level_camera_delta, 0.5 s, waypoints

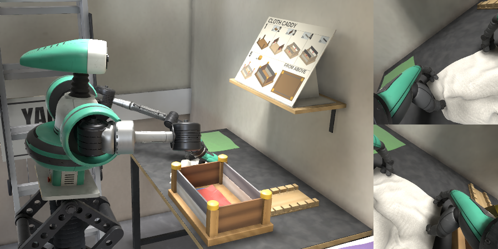R 111 841 1716, -2 99 12, 95 -1 31, 58, tips 15 10 124, 24 83 125, 6 84 125, -10 40 66, -22 39 60. L 55 843 1892, 5 99 -10, -94 1 -35, 58, tips 16 -10 125, 24 -83 125, 6 -84 125, -10 -40 66, -21 -39 60. Base. Camera 1660, 1 34 94, 100 -2 0

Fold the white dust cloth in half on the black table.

R500507501500500500501t500500500i500500500m500500500l500500500 L501506499500500500495t499496500i500503500m500503500r500500499l500500499 B500500500
